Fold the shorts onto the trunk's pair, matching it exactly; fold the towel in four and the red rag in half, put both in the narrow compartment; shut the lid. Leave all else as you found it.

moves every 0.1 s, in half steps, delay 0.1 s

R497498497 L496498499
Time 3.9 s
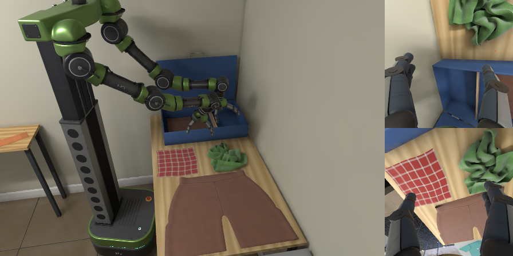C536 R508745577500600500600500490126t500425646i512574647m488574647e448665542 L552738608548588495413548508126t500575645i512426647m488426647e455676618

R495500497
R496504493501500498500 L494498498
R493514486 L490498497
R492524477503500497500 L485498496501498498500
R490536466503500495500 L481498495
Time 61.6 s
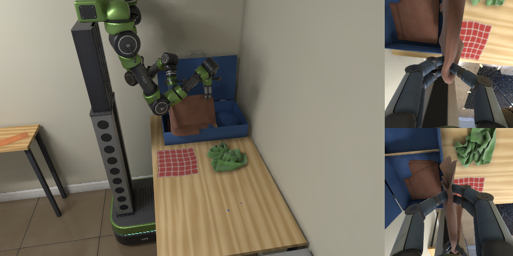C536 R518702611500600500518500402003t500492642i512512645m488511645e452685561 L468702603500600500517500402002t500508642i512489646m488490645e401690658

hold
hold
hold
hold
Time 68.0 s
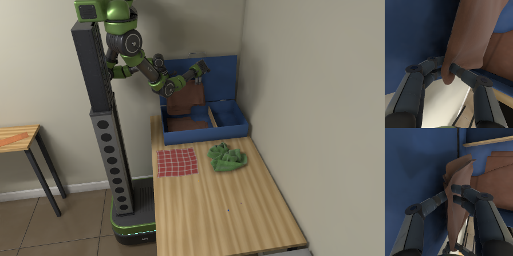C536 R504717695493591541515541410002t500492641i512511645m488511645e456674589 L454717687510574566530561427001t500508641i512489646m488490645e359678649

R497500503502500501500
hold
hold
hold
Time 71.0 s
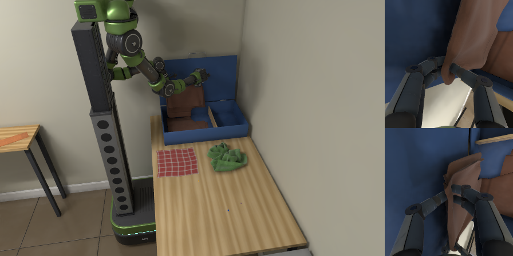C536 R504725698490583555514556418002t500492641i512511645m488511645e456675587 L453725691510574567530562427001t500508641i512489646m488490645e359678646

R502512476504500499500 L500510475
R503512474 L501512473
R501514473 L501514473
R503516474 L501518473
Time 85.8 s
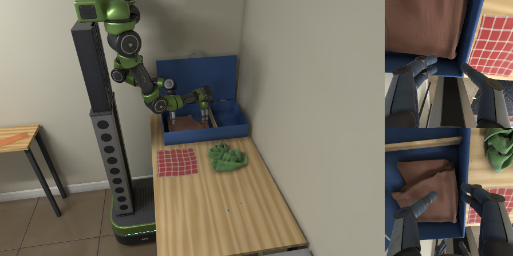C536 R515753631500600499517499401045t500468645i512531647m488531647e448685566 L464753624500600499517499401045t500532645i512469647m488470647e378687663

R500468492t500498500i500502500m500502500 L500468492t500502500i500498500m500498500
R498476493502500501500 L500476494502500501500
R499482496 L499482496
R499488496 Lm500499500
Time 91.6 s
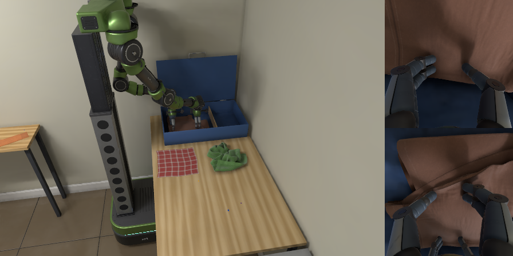C536 R504785656501600498517498401050t500467645i512534646m488534646e456686584 L460785651500600502517502401049t500534646i512468646m488467647e379697651

R498506501t500496501i500499501 L497504503
R497506503t500496501m500498501 L497504505
R497506505i500498501 L498504508i500498501
R497506505 L497504510
R496506507t500495501m500497500 L497504512i500499501
R496506509 L496504514
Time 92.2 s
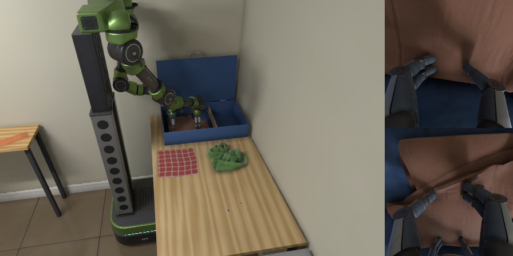C536 R504785656501600498517498401051t500467646i512534647m488535647e457686585 L460785652500600502517502401052t500536646i512466647m488467646e379697651

R496506509 L496504515
R496506509m500496499 L496504515t500497499
R496504507i500497499 L496504514t500496499
R496504507 L497504512t500497499i500501499
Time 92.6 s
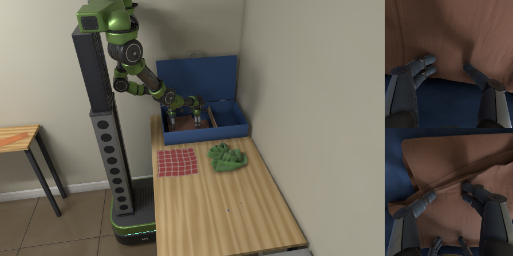C536 R504785658501600498517498401051t500466646i512534647m488533647e457685586 L460785654500600502517502401053t500537646i512467647m488467646e380697650

R496504507t500496500 L497502510t500495499i500504499m500503500
L498502508t500493499i500506499m500505499
Lt500492499m500505499
L497502503
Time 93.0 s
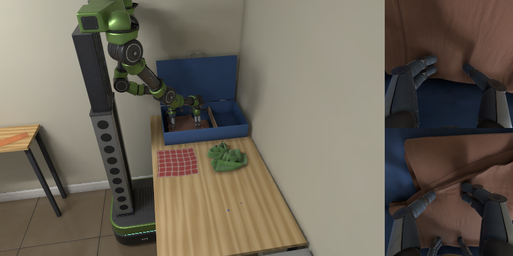C536 R503785659501600498517498401050t500465646i512532646m488532646e457684587 L460785655500600502517502401048t500535645i512470646m488469646e380697649

R498502501 Lt500497500i500502500m500502500
R498498501 L498498501
R498494499i500500501m500499500 L498492501t500499501
R498488499 L498486499t500499501m500500501
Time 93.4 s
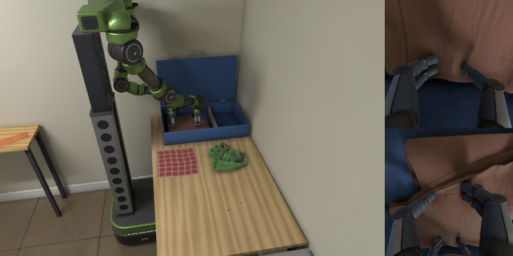C536 R503785659501600498517498401050t500465646i512532646m488532646e457684587 L460785656500600502517502401041t500531645i512473646m488473646e380697649

R499480498t500498500 L496478499
R499472498 L497472497
R499466496t500502500i500501500m500500501 L497468495m500501500
R500462494t500501499i500498499 L500464494t500504500i500494501m500495500
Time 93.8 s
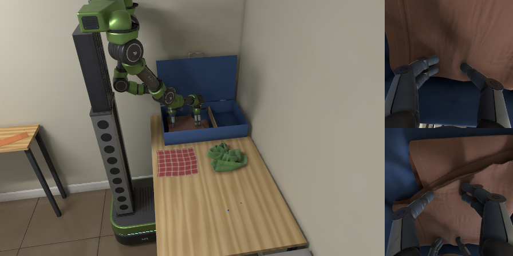C536 R503783659501600498517498401053t500462646i512532647m488532646e456686586 L460783656500600502517502401041t500531646i512473646m488472647e379697649

R502460494t500503500i500501500m500501500 L500460494
R502460494i500501500 L500458494t500503500
R501458496 L500458494
R502458494 L500458494
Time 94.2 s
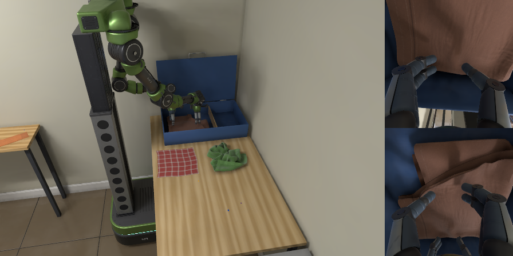C536 R504777659501600498517498401050t500465645i512532647m488532647e453688582 L460777655500600503517503401049t500534646i512468647m488468647e377696649

R503458490 L500458492
R506456487 L500456485
R506452477 L502454476
R511448466 L503450466
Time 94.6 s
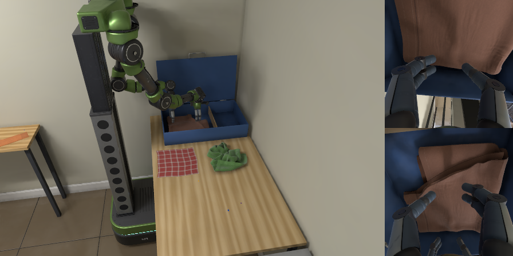C536 R504770658501600498517498401050t500466646i512533647m488533647e452690580 L460770654500600503517503401049t500534646i512467647m488467647e375696649

R514442456 L505444456
R518440447 L506440448498500499500
R520438439502500501500 L507438442
R521438435 L506438438
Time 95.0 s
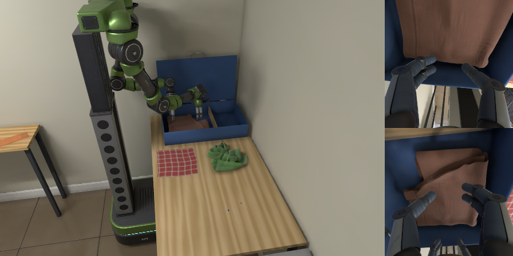C536 R507762652501600498517498401050t500466646i512533647m488533647e449693575 L461762649500600503517503401049t500534646i512467647m488467647e373695652

R522438433 L507438436498500499500
R521442435502500501500 L507442436
R520446439 L506446439496500499500
R519454445 L506454446
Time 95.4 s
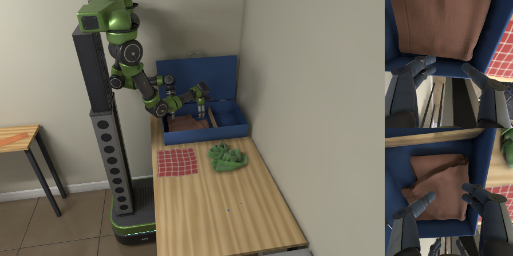C536 R510752642501600499517499401050t500466646i512533647m488533647e447695569 L462752639500600502517502401049t500534646i512467647m488467647e373695657

R514462454 L503462455
R511472466 L503472466
R506482477 L502482478
hold
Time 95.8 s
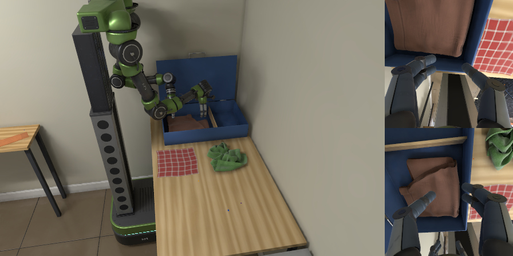C536 R513746634500600500517500401050t500466646i512533647m488533647e447696565 L463746631500600501517501401049t500534646i512467647m488467647e375696661

hold
hold
hold
B502497500
B506490500
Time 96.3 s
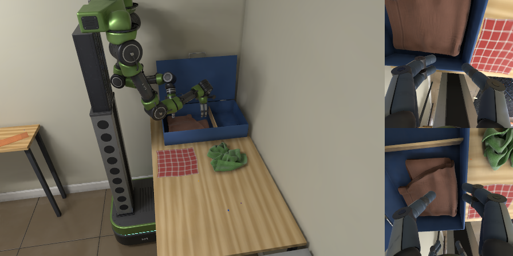C536 R513745633500600500517500401050t500466646i512533647m488533647e447696565 L464745630500600500517500401049t500534646i512467647m488467647e375696661

B514478500
B521466500
B527456500
B531449499
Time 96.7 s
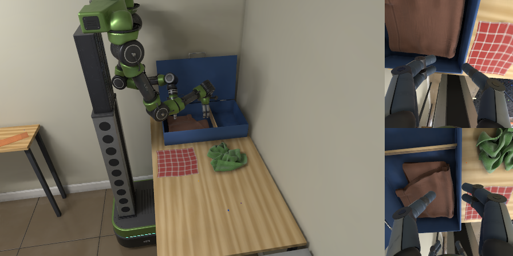C536 R518744628501600499517499401050t500466646i512533647m488533647e453696558 L468744624501600500517500401049t500534646i512467647m488467647e382696655

B534445499
B535443500
B534445500
B532449500
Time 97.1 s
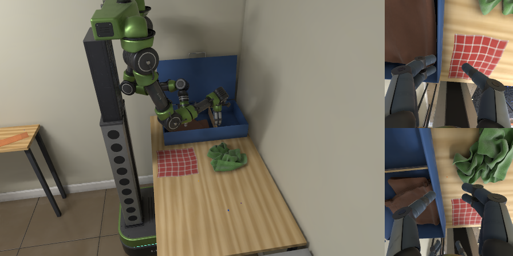C536 R537745606500600500517500401050t500466646i512533647m488533647e470696539 L487745603500600501517501401049t500534646i512467647m488467647e399696635

B527457499
B522465500
R495498503500500500500 B515476500
B508487500
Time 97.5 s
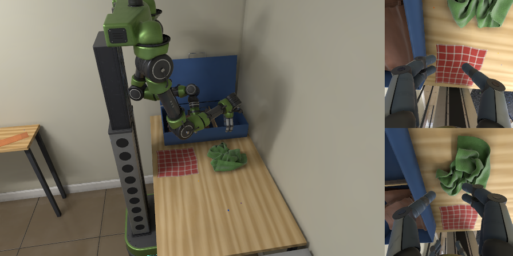C536 R552745590500600500517500401050t500466646i512533647m488533647e484696523 L502745587500600501516501401049t500534646i512467647m488467647e413696619

L494498507498500499500
L492498506
hold
hold
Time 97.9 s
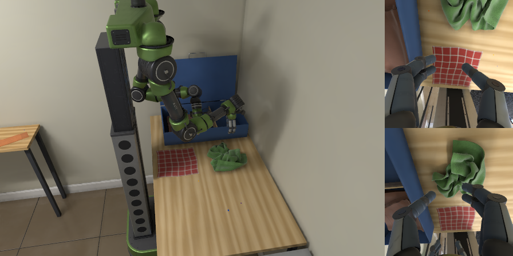C536 R554745587500600500517500401050t500466646i512533647m488533647e487696520 L504744585500600500516500401049t500534646i512467647m488467647e415696616

hold
hold
hold
hold
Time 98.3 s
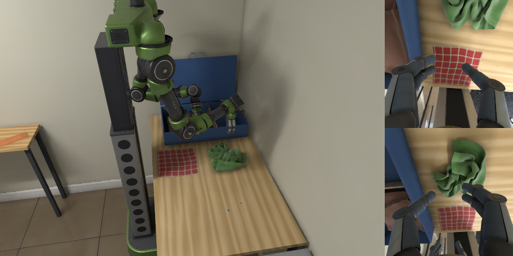C536 R554745588500600500517500401050t500466646i512533647m488533647e487696520 L504745585500600500516500401049t500534646i512467647m488467647e416696616

hold
hold
hold
hold
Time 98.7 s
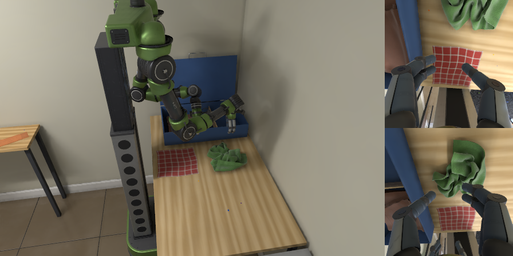C536 R554745588500600500517500401050t500466646i512533647m488533647e487696520 L503744585500600500516500401049t500534646i512467647m488467647e416696616

hold
R500498494501500498500i500501500m500501500 L501500498
R501498488t500499500 L504500499
R504496478502498494500 L510500501501502498500
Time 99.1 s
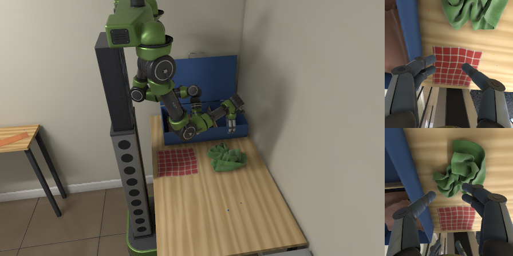C536 R554745587500600500517500401050t500466646i512533647m488533647e487696520 L504745585500600500516500401049t500534646i512467647m488467647e416696616

R506496469502498492500i500502500m500501500 L518500501
R509494459503498488500t500499500 L527500501501502498500
R511494449504498485500t500499500m500502500 L535500501501502496500t500499500
R514494440503496482500t500499500 L541500501501504496500
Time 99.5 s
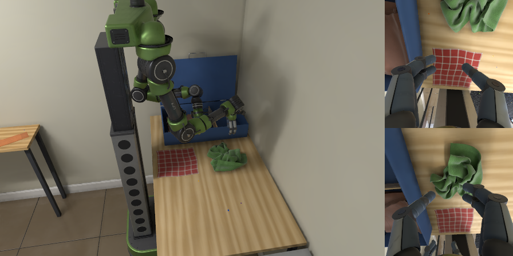C536 R555744584504600501518500402052t500465646i512534647m488534647e485697517 L506745585501600500516500401049t500534646i512467647m488467647e418697615

R517492434504496478500t500499500i500501500 L547502502501506496500
R519490428504494478500t500499500m500501500 L553502502501506496500
R520490425504496476500t500498500i500502500m500501500 L555502502501506496500i500501500m500501500
R518490422504494476500i500501500 L560502501502506494500
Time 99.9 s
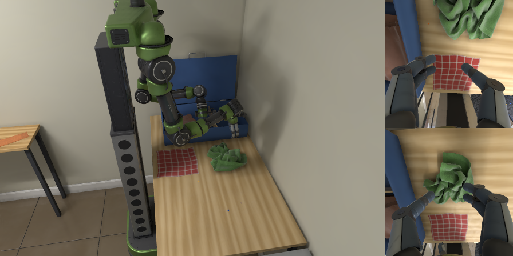C536 R558743574514599503520500402054t500464646i512535647m488535646e479699512 L514745585503600500513500401049t500533646i512467647m488467647e425698614

R518492422505494474500i500501500m500502500 L562502502502506494500
R516492424507494475500i500501500 L564502502502506494500
R516490425507496475500t500499500 L565502503502506494500t500499500
R515490429505496474500i500501500 L565502503501506496500
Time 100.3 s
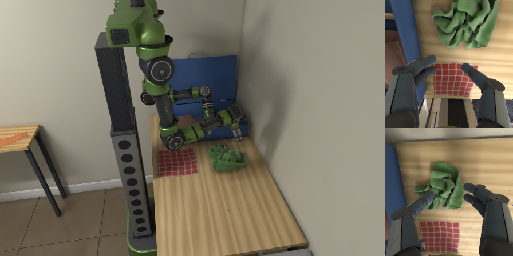C536 R561742562527596507523501403057t500462646i512536647m488536646e472700506 L523746586505600501510500400048t500533646i512468647m488468647e433700613

R513490433505496474500t500499500i500502500m500501500 L564504502501506496500
R512492439504494476500t500499500 L562504502501506496500
R510492447506494479500t500498500m500502500 L560504501501506496500i500501500m500501500
R506492454506494479500t500499500 L558504501501506498500
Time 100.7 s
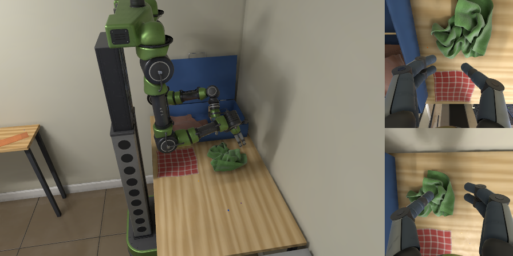C536 R564741551539591511525500403059t500462646i512538647m488537646e465700503 L534746586507600501507501400047t500533646i512468647m488468647e443700611

R503494457506496479500t500499500i500501500 L554504500501506498500
R502494461506496479500t500499500 L552506499501508498500
R500494463506496479500i500502500m500501500 L550508499500508500500t500499500i500501500m500501500
R500492463506494479500t500499500 L552514499500508500500
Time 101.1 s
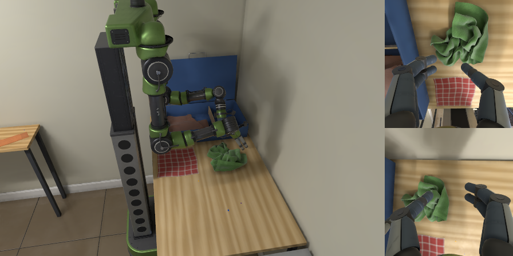C536 R566739544549586515528501404061t500460646i512538647m488539646e459700502 L543747586508600501503501400047t500533646i512469647m488469647e452700611

R498494462506494477500t500499500m500502500 L554516498499508502500
R498492462508494477500t500499500m500501500 L557520496499508502500
R497494464508494477500t500498500i500501500m500501500 L557524494499508502500
R497492464508494477500m500501500 L558528493499510502500
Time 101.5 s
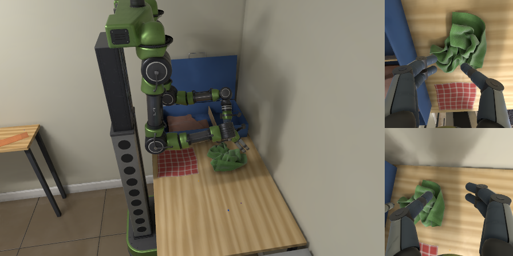C536 R566738538558579520532500405063t500459646i512540647m488540646e453700501 L552750586507600501499501400045t500532646i512470647m488470647e462699610

R497494466508494477500i500502500 L560530493499510504500
R495494465508494477500i500501500m500501500 L560530493499510504500
R496494468508494477500t500499500i500501500m500502500 L558532493499510504500t500499500
R496494470508494477500i500501500 L556532492499510504500
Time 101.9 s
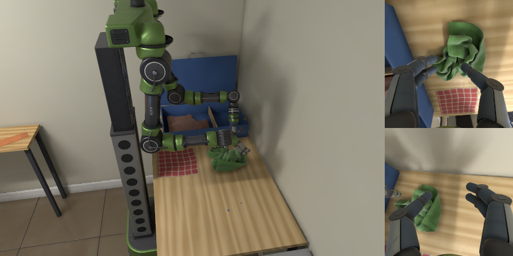C536 R566737533567570525535501406065t500458646i512541647m488540646e448699503 L561755585505600500493500400045t500532646i512470647m488470647e474696609

R495494472508494479500t500499500 L554532491499510504500
R495494474507494481500t500499500i500501500 L552530491499510504500
R494494476507494483500t500499500i500502500m500501500 L548530492499508504500t500499500i500502500m500501500
R495494478507496483500t500499500 L543528493499508504500i500501500
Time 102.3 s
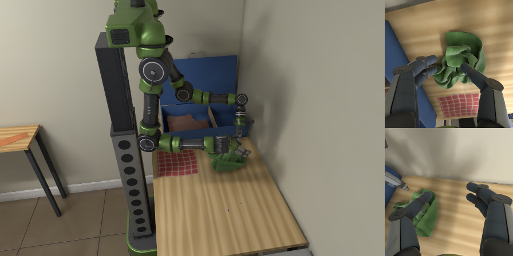C536 R566736528573561531538501408067t500457646i512541647m488542646e446699504 L570760583503600499488500401044t500531646i512470647m488470647e486691608

R495494480506496485500t500498500m500502500 L537526493
R496496484506496487500 L533522494499506502500
R495496486504496491500i500501500 L526518495499506502500m500501500
R496498491502498492500 L519512497
